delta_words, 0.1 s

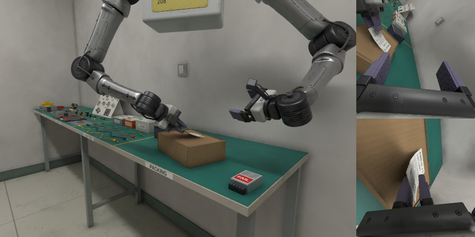R 12 170 801, 70 59 40, 52 -80 29, 15. L 223 59 674, -49 0 87, 68 -63 38, 94. Base. Camera 292, 0 16 99, 100 0 0

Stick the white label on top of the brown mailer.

R down 5 tipnear 4 tipleft 8 open 31 L right 0 B500500500
